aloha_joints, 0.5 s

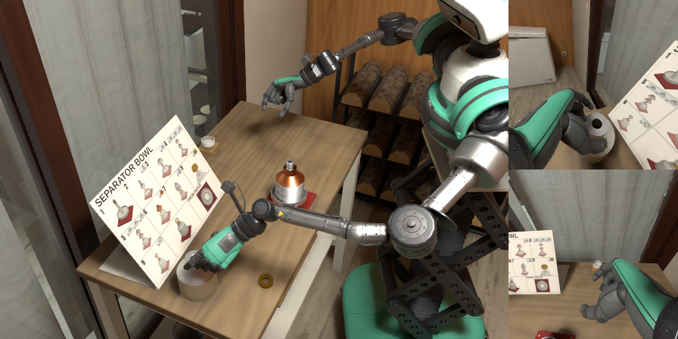R joints 49 70 -58 124 31 -56 113, 518 -202 1035, 37 52 -77, 82 -58 0, 34, tips 16 13 124, 16 80 126, 6 43 74, -10 40 66, -21 39 59. L joints 52 40 -58 71 14 -51 121, 695 310 926, 58 -30 -75, -47 -88 -1, 43, tips 15 -7 124, 15 -86 125, 6 -44 74, -10 -40 66, -22 -39 60. Torso joints 337. Base. Camera 493 1097 1846, 5 -78 -63, -100 -6 -2
[0.909, 0.698, -1.018, 1.231, 0.237, -0.881, 2.105, 0.44, 0.015, -0.007, 0.124, 0.015, -0.086, 0.125, 0.006, -0.044, 0.074, -0.010, -0.040, 0.066, -0.022, -0.039, 0.060, 0.857, 1.221, -1.018, 2.168, 0.540, -0.979, 1.968, 0.35, 0.016, 0.013, 0.124, 0.016, 0.080, 0.126, 0.006, 0.043, 0.074, -0.010, 0.040, 0.066, -0.021, 0.039, 0.059, 0.337, 0.000, 0.000, 0.000]

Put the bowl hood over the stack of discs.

[0.902, 0.665, -1.020, 1.180, 0.210, -0.853, 2.117, 0.42, 0.015, -0.010, 0.124, 0.015, -0.083, 0.125, 0.006, -0.044, 0.074, -0.010, -0.040, 0.065, -0.021, -0.039, 0.060, 0.857, 1.221, -1.018, 2.167, 0.541, -0.978, 1.967, 0.35, 0.015, 0.013, 0.124, 0.015, 0.080, 0.126, 0.006, 0.043, 0.074, -0.010, 0.040, 0.066, -0.021, 0.039, 0.059, 0.337, 0.000, 0.000, 0.000]
